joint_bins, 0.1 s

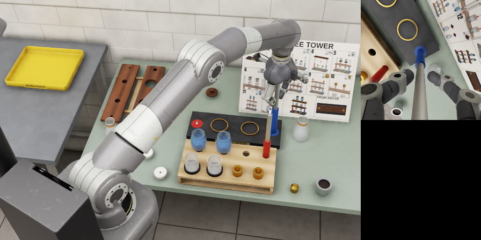R joints 12 63 2 52 -24 76 -20, 783 -137 206, 0 0 -100, 98 -19 0, 23, tips 0 -24 175, 30 123 159, 0 22 178, -30 123 158. Torso joints 833. Base. Camera -382 -606 1451, 54 41 -74, 55 -83 -7

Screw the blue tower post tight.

131 128 135 129 122 127 92 39 128 128 128 128 129 127 128 128 128 128 129 127 128 128 128 128
